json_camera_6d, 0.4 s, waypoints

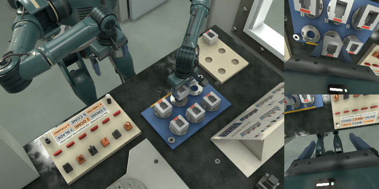R -108 -113 1052, 2 53 85, -74 58 -34, 110. L 151 -16 1176, 3 53 85, -79 53 -31, 51. Base. Camera 1085, -2 -53 -85
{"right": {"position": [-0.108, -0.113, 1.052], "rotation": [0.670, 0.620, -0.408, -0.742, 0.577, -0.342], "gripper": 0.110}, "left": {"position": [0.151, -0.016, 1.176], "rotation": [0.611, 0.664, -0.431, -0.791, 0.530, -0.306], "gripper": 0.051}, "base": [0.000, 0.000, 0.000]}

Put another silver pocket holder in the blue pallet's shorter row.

{"right": {"position": [-0.108, -0.113, 1.052], "rotation": [0.670, 0.620, -0.408, -0.742, 0.577, -0.342], "gripper": 0.110}, "left": {"position": [0.151, -0.007, 1.191], "rotation": [0.611, 0.663, -0.433, -0.791, 0.530, -0.306], "gripper": 0.041}, "base": [0.000, 0.000, 0.000]}
